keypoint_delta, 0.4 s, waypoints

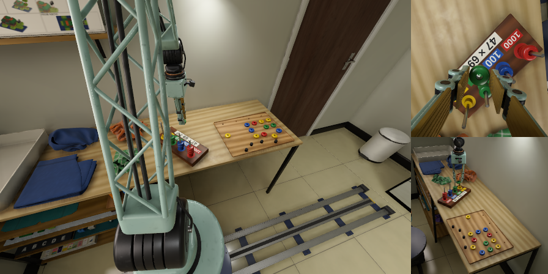R -132 518 692, 2 100 1, -5 1 -100, 39. Base. Head -108 44. Camera 727, 0 69 72, 100 0 0

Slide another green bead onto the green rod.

R432507479494500487495499506
